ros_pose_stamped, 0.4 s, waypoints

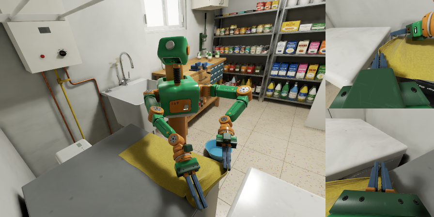R 683 -27 28, 91 19 -37, 20 -98 -1, 7. L 557 108 26, 90 -35 -27, -37 -93 -2, 2. Camera 951 -117 510, -89 1 -46, 6 99 -9
right_pose: {position: {x: 0.6833, y: -0.0271, z: 0.0279}, orientation: {x: -0.824, y: -0.083, z: -0.557, w: 0.060}}
right_gripper: {position: 0.0067}
left_pose: {position: {x: 0.5566, y: 0.1084, z: 0.0259}, orientation: {x: 0.781, y: -0.157, z: 0.596, w: 0.105}}
left_gripper: {position: 0.0019}

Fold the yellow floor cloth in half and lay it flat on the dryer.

right_pose: {position: {x: 0.6866, y: -0.0348, z: 0.0250}, orientation: {x: -0.820, y: -0.088, z: -0.563, w: 0.057}}
right_gripper: {position: 0.0001}
left_pose: {position: {x: 0.5547, y: 0.1186, z: 0.0226}, orientation: {x: 0.786, y: -0.141, z: 0.596, w: 0.090}}
left_gripper: {position: 0.0000}
